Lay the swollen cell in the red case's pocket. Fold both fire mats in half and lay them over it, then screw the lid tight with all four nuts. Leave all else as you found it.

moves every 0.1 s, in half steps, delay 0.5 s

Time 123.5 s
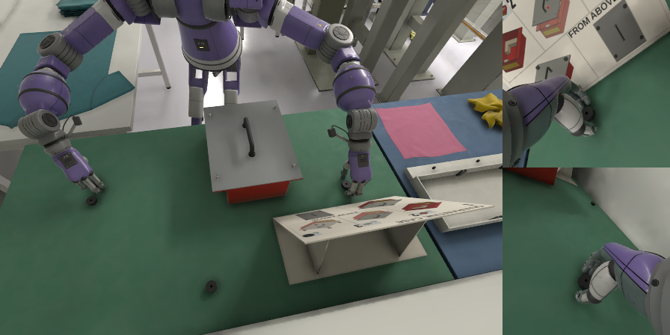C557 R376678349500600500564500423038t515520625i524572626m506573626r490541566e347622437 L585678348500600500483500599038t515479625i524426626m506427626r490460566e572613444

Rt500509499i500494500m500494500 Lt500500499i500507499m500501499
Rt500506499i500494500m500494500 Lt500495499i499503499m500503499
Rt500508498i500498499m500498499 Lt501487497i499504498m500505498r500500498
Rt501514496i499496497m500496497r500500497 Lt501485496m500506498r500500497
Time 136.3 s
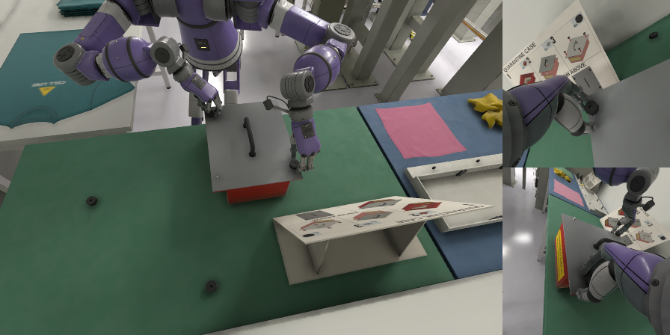C557 R466651401500600501592500460033t516524624i524572626m508573626r490543557e370617416 L535651351501600499463501593033t514477624i524430625m506429626r490457556e569611436

R479500539t504505500m500501500 L521502544r500500497
R462502481i501501500r500499502 L466502511t495500501i501495501m500496502r500500503e497496492
R460502432m500501500 L426502479t498509502i501495501m500494502
R487502434r500499502 L441502460i501498500
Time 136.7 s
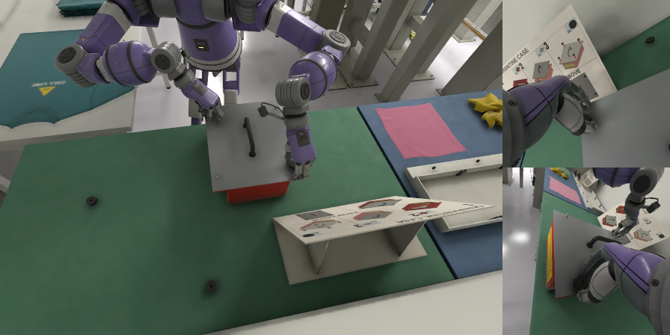C557 R471651402500600501591501459033t512519625i523567625m507567625r490543557e375617413 L537651348500600500465500594031t524479625i523433625m506433624r490460565e568611435

R522502470i499497500 L492502461
R542500521 L545502486i500500499
R536500553i499499500 L562502515
R507500558i499500500 L548502539i500501500
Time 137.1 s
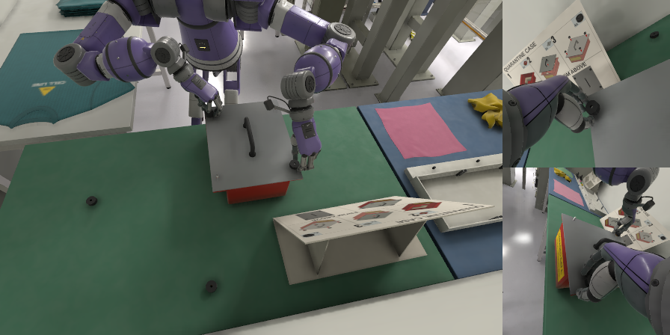C557 R467651403500600501592500460032t515524625i524568625m508573626r490542558e371618415 L537651352500600499463501593025t516470624i523428626m506434625r490460564e571609439

R481500540 L521504544
R462500484t506507499i500501500e461490518 L462502517t494495499
R461500434t504505499e465484514 L424502480t496498500
R487502431t500501500e496488498 L444502457t498499500
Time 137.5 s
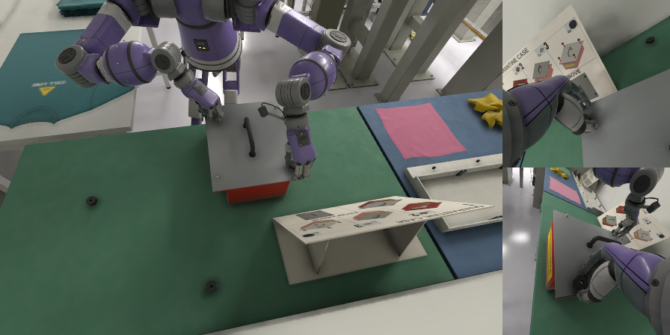C557 R470651400500600501591501459034t511520625i524568625m507569625r490542560e374617414 L536651347500600500465500594034t523479625i524430625m506431625r490460566e567611433

R521504468t499499500m499496499 L494502459t501500500
R542500521i500496499 L545502486t503501500
R538500552 L561502513
R508500559t502501500 L549502538
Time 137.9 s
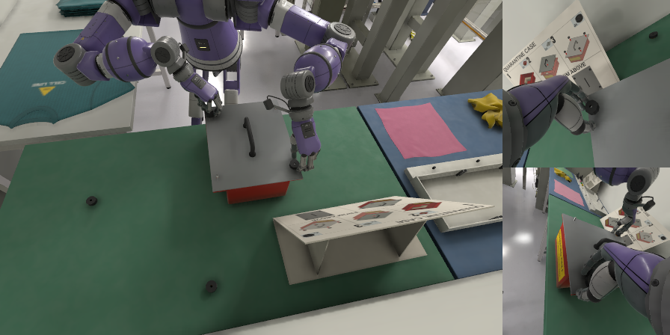C557 R467651403500600500592500460032t516524624i523568625m508574626r490542560e371618415 L537651352500600499464501593032t514475624i524426626m506430625r490460566e571609439

R481500540t504505500i500501501 L521504544t494494499
R461500482 L462502517t496494499
R459502433 L424502480t497497500
R489502433 L444502457t498499500e467516447
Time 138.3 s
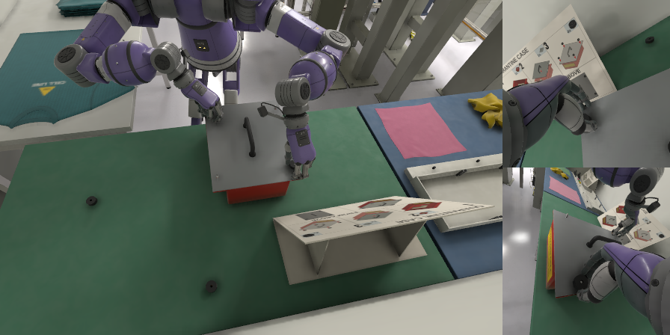C557 R471651402500600501591501459034t512519624i524567625m506568625r490542560e375617413 L537651347500600500464500593036t523481625i524431625m506431625r490460566e568611435

R522502470t500499500i499496499 L494502459t500501500i500503499
R542502521i499496499 L543502484t501502500i500501500
R535500551e527500489 L561502513i500500501
R507500558 L549502538t497499500
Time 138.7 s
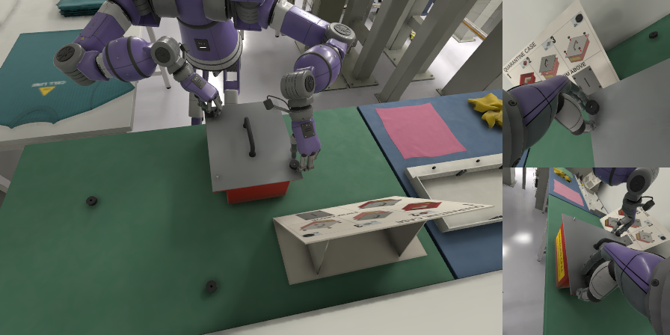C557 R466651401500600501592500460033t516524624i525572626m507572626r490542560e370617416 L535651351501600499463501593031t514474624i524428626m506428626r490460566e569612436

R481500540t504505500i500501500 L523502546t494495500
R461502482t501503500m500501500r500499502 L462504517t496495500
R460502432i500501500 L424504480t498498500i500500499
R489502433m499497500 L443504458
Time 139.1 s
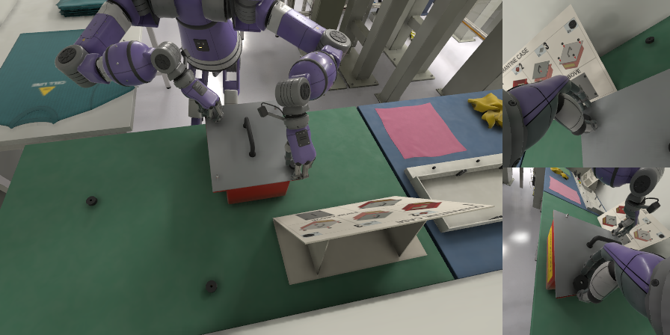C557 R470651400500600501591501459034t512519625i523567625m506569625r490542560e374617414 L536651346500600500465500594033t522479624i524431625m506431625r490460566e567611433

R523502467m499495500 L494504459i500503499
R540500519t500499500m500498500 L545502486t502500500i500501500
R535500551i500499500 L562502515
R508500559 L548502539
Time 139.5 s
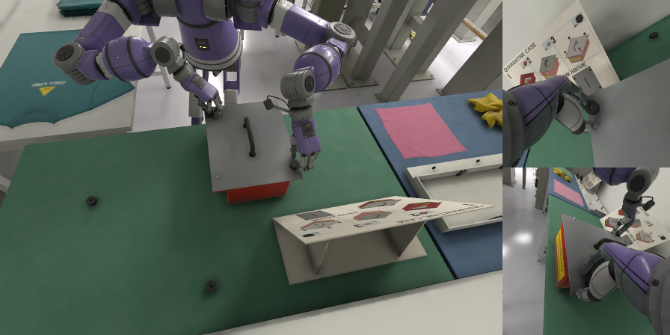C557 R467651403500600501592500460033t516524624i524569625m507575626r490541561e371617415 L537651352500600499464501593032t515476625i523427627m506431625r490460566e571609439

R481500540t504505499m500501500e475498510 L519504544t494494499
R461502482i500501500 L463502514t495494499
R459502433t501502500m500501500 L426502479i500499500e470518452
R489502433t500500501 L445502459t497500500
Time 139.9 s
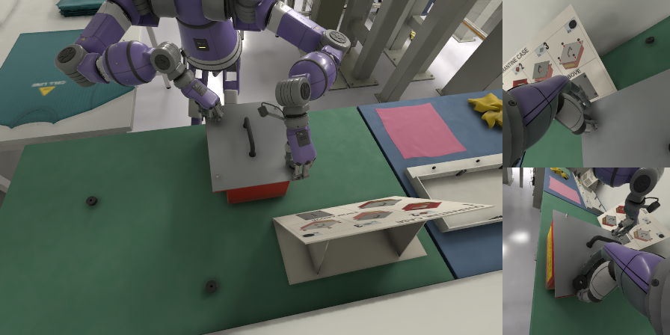C557 R470651400500600501591501459033t511520625i523569625m506567625r490541562e374617414 L536651347500600500465500594033t522479625i524431625m506431625r490460566e567612433

R522502470 L495502461t500502500i500503499
R542500521i499496500m500499500 L543502487t501502500i500501500
R536500550 L561502513
R507500558t503502499m500501500 L549502538
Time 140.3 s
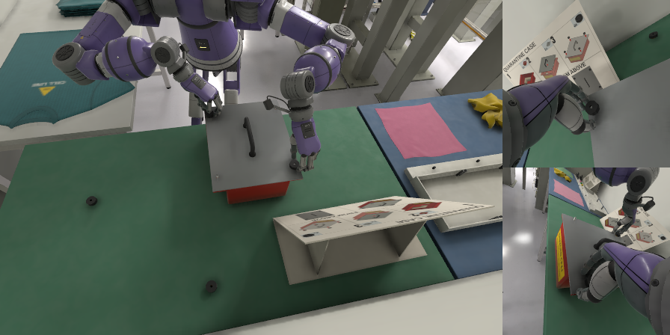C557 R466651401500600501592500460033t516524624i524572626m507572626r490541562e370616416 L535651351500600500463501593030t514474624i524429626m506429626r490460566e569611436

R481500540 L521502544t493495500
R463502485t506507499 L462502517t495494500
R461502434t502503500i501501500r500500501 L424502480t498498500
R489502433t500501500m499497500e496488498 L443502458
